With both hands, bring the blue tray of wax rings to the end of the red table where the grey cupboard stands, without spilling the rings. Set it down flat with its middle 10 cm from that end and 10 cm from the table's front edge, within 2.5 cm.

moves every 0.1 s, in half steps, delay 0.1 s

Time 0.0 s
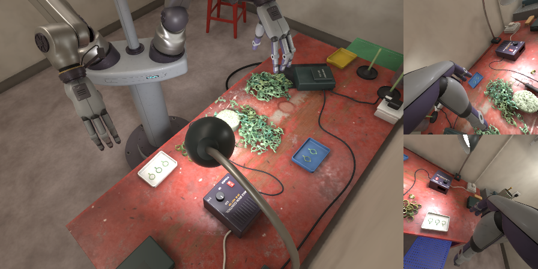C553 R421642371500600500546500411106t516488636i528615637m505616638r482616634 L542632424499600500454499589106t517512636i528385637m506384638r482384634

hold
Lm500501500
Lm500519500r501510502
Lm500542495r504541499
Lm500565476r506569479
Li500501500m500561461r506570459
Lr503544463
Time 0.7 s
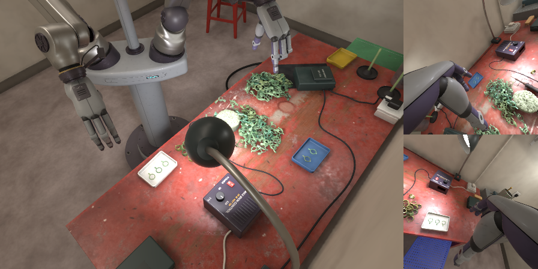C553 R421642371500600500546500411106t516488636i528615637m505616638r482616634 L542632424499600500454499589079t516512636i528385637m505448619r488449618

hold
Lr500505490
Lm500501498r500504491
Rm500498500
Rm500480500r501490502
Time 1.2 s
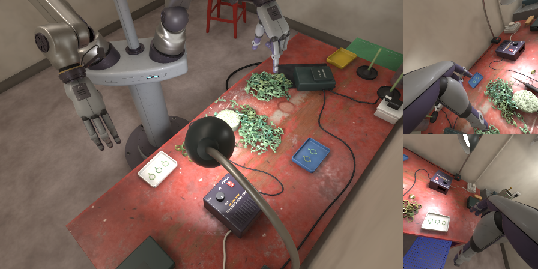C553 R421642371500600500546500411106t516488636i528615637m506615638r482616634 L542632424499600500454499589071t517512636i528386637m506464599r489469590

Rm500458495r504459498
Rm500435476r506431479
Rm500440461r505430459
Rr503456463
Rr501481472
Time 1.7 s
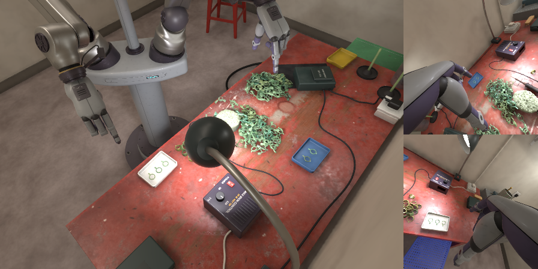C553 R421642371500600500546500411073t516488636i528615637m506540605r489537602 L542632424499600500454499589071t517512636i528386637m506464599r489470589

Rr500494486
Ri500499500m500499498r500497492 Li500501500
R511504505t500506501i499494501 L505506497499500502500t500494501i499509501
R530508512499502496500t500511501i499488501 L510516492498498506500t500489501i499515501
R548514521500504494500t500512501i499486501 L518526486498496508500t500488501i499514501
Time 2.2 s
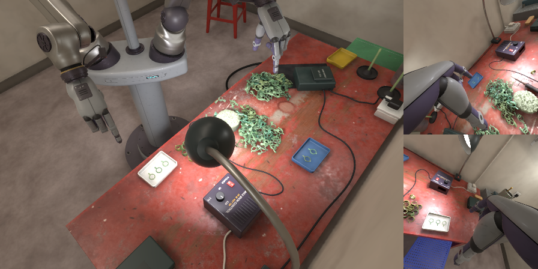C553 R424642372502600500546499411063t517493637i528609638m506537599r489531588 L543633423497600500453499588062t517507637i528394638m505464599r489470589

R561518529500506494500t500512500i499488500 L521532483495496509500t500488500i499512500
R574520533498506491500t500511500i499490500 L526538480495494511500t500489500i499511500
R583522537499508489500t500512500i499490500 L531542477494492513500t500488500i499510500
R587524538499508489500t500512500i499489500 L532548475492492512500t500488500i499511500
R589526539499506487500t500511500i499490500 L536552475492490514500t500489500i499511500
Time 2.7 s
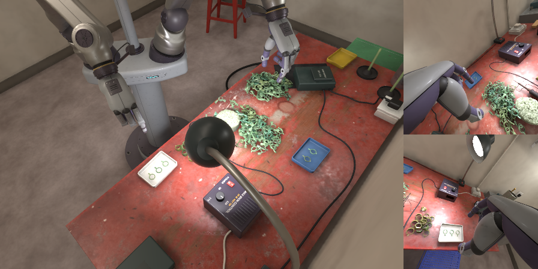C553 R445648381509600498539495408036t517511637i526591639m505537599r489531588 L550644417487599494448498585035t517489637i526412639m506464599r489470589

R589526539500506485500t500510500i499489500 L536554473490488514500t500490500i499512500
R589526539500506485500t500509500i499488500 L537554471491488512500t500491500i499513500
R589526539500506485500t500509500i499487500 L536554473491488512500t500491500i499513500
R589526539500506485500t500509500i499487500 L536554473491488512500t500491500i500507500
R589524539500506485500t500510500i499493500 L538552473489486509500t500490500i500505500
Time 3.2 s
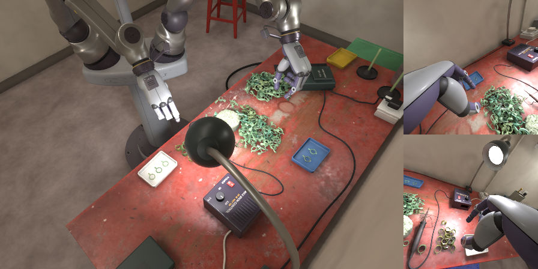C553 R470655392521598496533489406013t517525637i524573639m505537599r489531588 L559659409475595483439498579011t517475637i524430639m506464599r489470589

R589524539500506485500t500504500i500497499 L539554471489486509500t500499499i500503499
R589524539500506485500t501509498i499488496m500499498r500499498 L537552471489486509500t500492498i499512496m500501498r500500497
R589524537502504484500t500502500i500498500m500499500r500499500 L535550470490484508500t500498500i500501500m500500499r500500499
R587526538502504484500t500504499i500497499r500500499 L535548472490484506500m500500501
R587526538502504486500t501515496i499488496m500499497r500500497 L534546474490484506500t500498501m500499501r500500501
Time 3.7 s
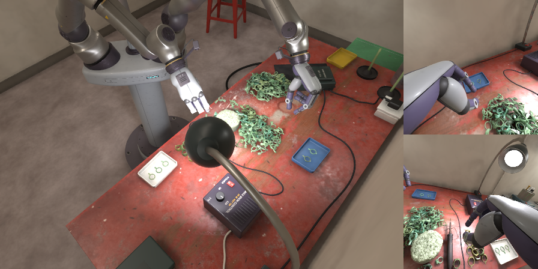C553 R495662402534594496527486405001t517533637i524565637m506536598r489530588 L570673401471591471428500569002t517468637i524435638m505464598r489470587

R587526538502502486500t499501501i500503501m500501500r500501501 L532540475492484506500t500494499i499505499m500500499
R589528539502502484500t500504499i500496499m500500499r500500499 L529538477493484504500t500497500i500499500m500499500
R588528536502502484500t499494502i501510503m500500502r500500502 L527534478493486502500t500499500m500500501
R584526535502502484500m500500501r500500501 L526528480493488502500m500500501
R576524533502502486500 L524524482495490503500
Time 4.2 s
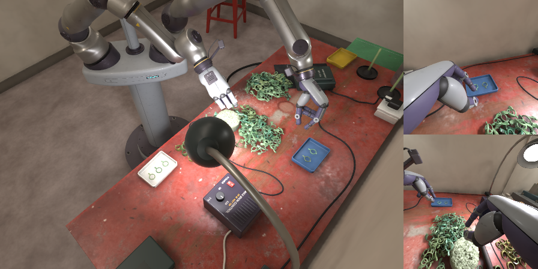C553 R518669412545589497523485404000t517537636i524563637m506536598r489530587 L577682395472588461420501560000t517465637i524433638m506463599r489470588

R569524529504500486500 L521520483495490503500
R560522525503500488500 L519516484496490501500
R554520523503500490500 L516514486498492501500
R545516518502500492500 L509510490
R536514514502500492500 L503504497500498500500
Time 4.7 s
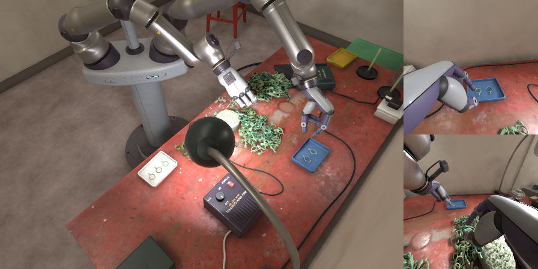C553 R535675419554584499521486403000t517535637i524567638m506536598r489531588 L582687390473586456415501553001t517465637i524432638m505463599r489470588

R522508510
R510504503 L500500500
hold
R500500500
hold
L500508500
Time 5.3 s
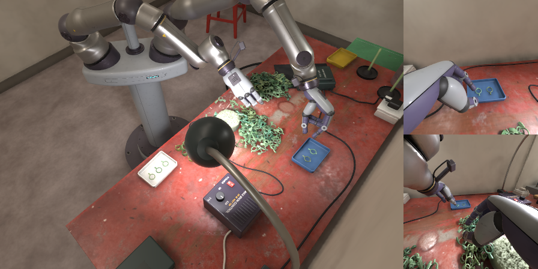C553 R540676421556583500521486403000t517535637i524567638m505536598r489531588 L582687390474586456415501552001t517465637i524432638m506463599r489470588

L499520498
L499530498
L499536498502500501500
L499534498
L496530499
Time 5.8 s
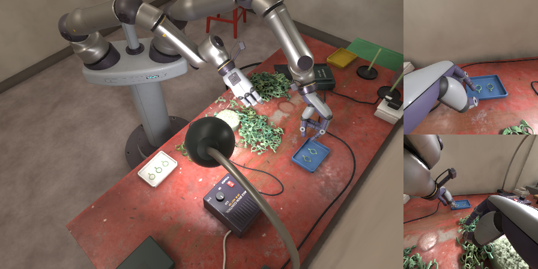C553 R540676421556583500521485403000t517535637i524567638m506536598r489531588 L582693390474586457415500552001t517465637i524432638m506463599r489470588

L500522500
L500518500
L500510500
L500504500
L500502500
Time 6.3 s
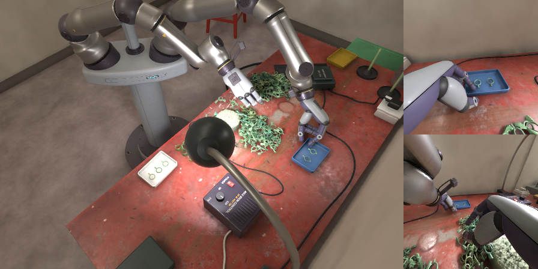C553 R539676421556583500521485403000t517535637i524567638m505536598r489531588 L582699389474586457415500552001t517465637i524432638m505463599r489470588

hold
Li500501500
Lt499495500i499505500
hold
L500500500i499506500
Lt499495500i499506500
Lt499495500i499506500
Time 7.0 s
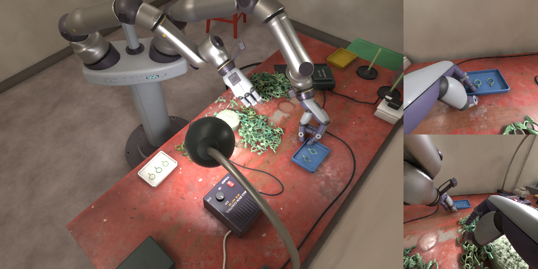C553 R539676421556583500521486403000t517535637i524567638m506536598r489531588 L582699390473586457415500552000t517462637i523438638m505463599r489470588

Lt499494500i499506500
Lt499493499
Lt499492499
L507502498501502498500t499494498i499505498m500502498r500500499
L516502496501506498500m500502495r500501496
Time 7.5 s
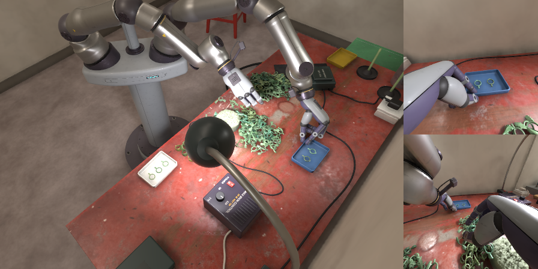C553 R539676421556583500521485403000t517535637i524567638m505536598r489531588 L582699390474586457415500553000t518459638i523443639m506463599r489470588

L524502494500512500500t499492497i500508497r500502495
L528502495500516500500m500502495r500501495
L528500497500520500500i500506498m500502495r500501496
L529500500500526500500t499492498m500502495r500500496
L526500505500530500500
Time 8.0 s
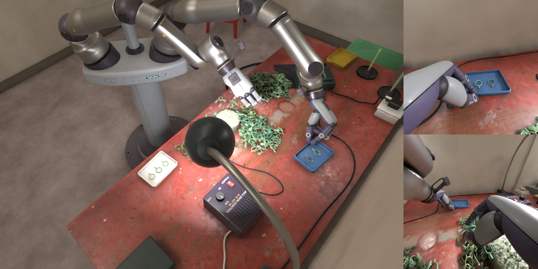C553 R539676421556583500521485403000t517535637i524567638m506536598r489531588 L589699389468586462424500565000t518459637i523444638m506464596r489471581

L522502510500532500500m500502495r500500498
R504502501501500498500 L518502517498534499500
R511506505 L514502526498534499500
R519510507502500499500 L509502544500530500500m500502495
R525512509503500497500 L502502561500524500500
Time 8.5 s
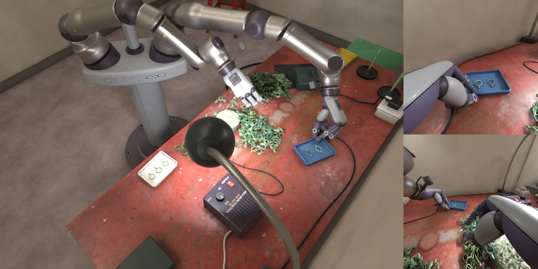C553 R541677422557582500521486403000t517535637i524567638m506536598r489531588 L593699394458586473447500585000t518458638i523444638m505465594r489471579

R528514512502498494500 L499502570500516500500
R532516513502498494500 L494502575
R534520513502498494500 L490502574
R534520513502498494500 L487502571
R532520511504498495500 L485502564
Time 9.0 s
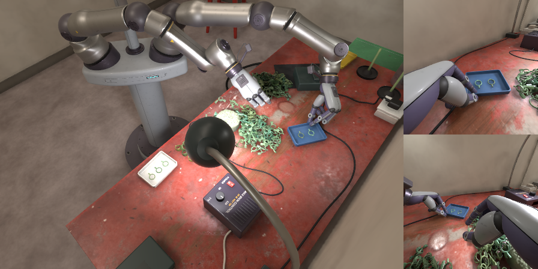C553 R549681425560580503521487403000t517535637i524567638m505536598r489531588 L592699412455586477455501589000t518458637i523444638m505466592r489471579

R530518510504498495500 L482502557500502500500
R526518509502500494500 L482502551500504500500
R523516508502500494500 L482502545502506501500
R521514506502498494500 L482502536502506501500
R519514505502498494500 L481502530500506500500
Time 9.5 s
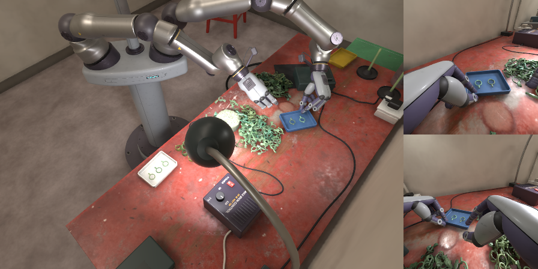C553 R556686428564577505522488403000t517535637i524567638m506536598r489531588 L588699427455587478457501590000t518458637i523444638m505466592r489471579

R515512506 L482504526500506500500
R513508506501498498500 L486504521501506502500
R509506505 L490502514501506502500
R506502502501500498500
hold
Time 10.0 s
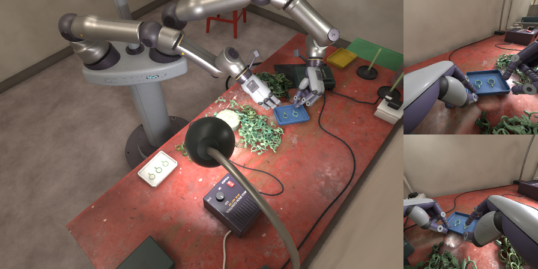C553 R560688430566575508524489403000t517535637i524567638m506536598r489531588 L583699434453586481462500593000t518458637i523443638m506466592r489471579

hold
R500502500
R505510497498496499500
R509518496498492499500
R509524496499488498500
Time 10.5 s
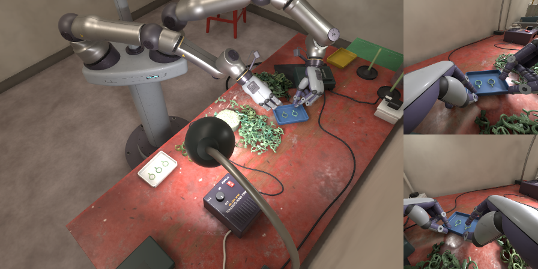C553 R561690429566575508525488404000t517535637i524567638m505536598r489531588 L583699434453586481463500593000t518458637i523444638m505466592r489471579

R506528500497486497500
R501528498
R500522500501496498500
R500518500
R501514498
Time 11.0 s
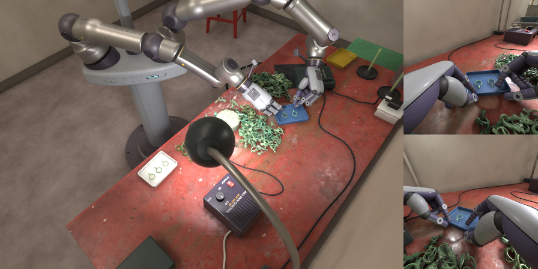C553 R562697429567574513533487406000t517535637i524567638m506536598r489531588 L583699434453586481463500593000t518458637i523444638m506466592r489471579

R500508500
hold
Rt498499500
Rt497499500
hold
R500502500t496498500
R500500500t497501500i500498500
Rt498504500i499495500
